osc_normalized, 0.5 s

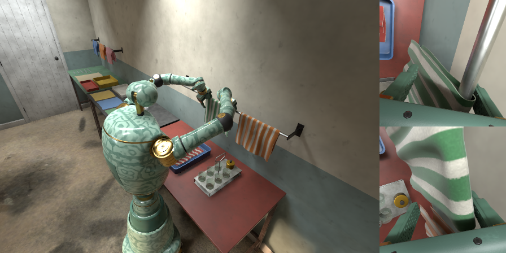R 646 -129 430, 50 0 -86, 86 1 50, 77. L 648 115 428, 50 1 -87, 87 0 50, 77. Base. Camera -306 -842 1084, 53 65 -55, 78 -62 2

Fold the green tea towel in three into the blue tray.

[-0.024, 0.001, -0.010, 0.000, 0.000, 0.000, -0.40, -0.018, 0.002, -0.013, 0.000, 0.000, 0.000, -0.40, 0.000, 0.000, 0.000]
